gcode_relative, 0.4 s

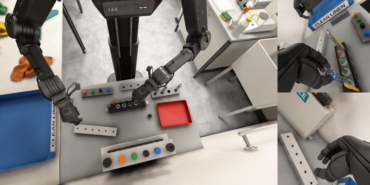R 432 -308 192, 0 0 -100, 98 17 0, 16, tips 13 25 104, 20 54 105, 5 54 105, -8 34 56, -18 33 50. L 369 5 172, -2 -2 -100, -33 94 -1, 12, tips 12 -26 104, 20 -51 106, 5 -52 105, -9 -36 47, -17 -33 45. Base. Camera 591 -86 829, -34 14 -93, 20 98 8

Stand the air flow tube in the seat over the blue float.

T1 G91 G1 X0.0 Y0.0 Z0.0 A0.0 B0.0 C0.0 S16.1
T2 G91 G1 X0.0 Y-0.3 Z-10.0 A0.0 B0.0 C0.0 S0.3
